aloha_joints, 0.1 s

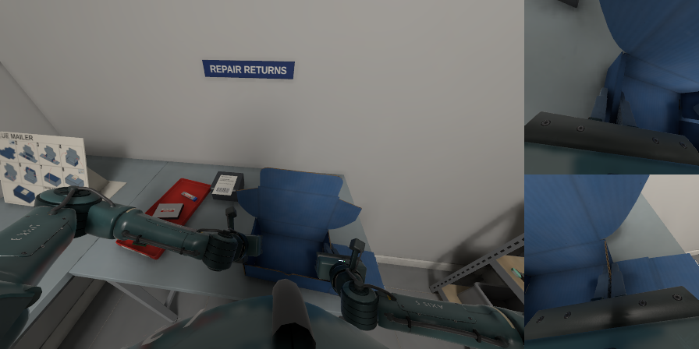R joints 39 49 -93 126 -20 -78 97, 403 -165 52, 83 0 -56, -1 -100 -1, 2. L joints 65 38 -107 124 15 -69 105, 401 75 54, 58 -21 -79, -7 -98 20, 16. Torso joints 500. Base. Head 7 40. Camera 113 10 578, 76 9 -64, 12 -99 0
[1.138, 0.669, -1.874, 2.159, 0.261, -1.196, 1.841, 0.15, 0.680, 0.858, -1.622, 2.195, -0.341, -1.364, 1.691, 0.02, 0.500, 0.000, 0.000, 0.000, 0.119, 0.701]

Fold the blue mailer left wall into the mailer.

[1.172, 0.629, -1.902, 2.144, 0.304, -1.244, 1.823, 0.00, 0.669, 0.858, -1.630, 2.175, -0.380, -1.363, 1.710, 0.00, 0.500, 0.000, 0.000, 0.000, 0.119, 0.701]
